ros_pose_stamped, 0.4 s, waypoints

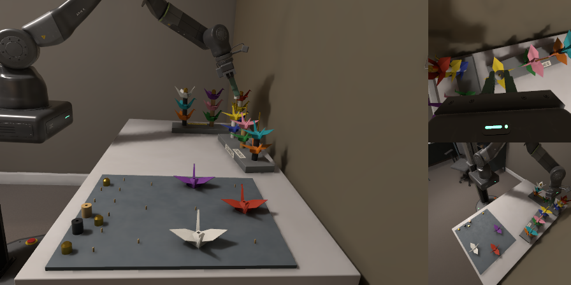R 786 155 212, 42 -5 -91, -10 -99 1, 20. Base. Camera 598 -1026 381, 9 95 -31, 99 -7 7
pose: {position: {x: 0.7856, y: 0.1551, z: 0.2118}, orientation: {x: 0.976, y: -0.049, z: 0.214, w: 0.014}}
gripper: {position: 0.0195}
base: {forward: 0.0000, left: 0.0000, turn_left: 0.000}

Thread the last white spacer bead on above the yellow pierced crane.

pose: {position: {x: 0.7853, y: 0.1549, z: 0.1837}, orientation: {x: 0.976, y: -0.049, z: 0.214, w: 0.014}}
gripper: {position: 0.0002}
base: {forward: -0.0001, left: -0.0001, turn_left: 0.000}
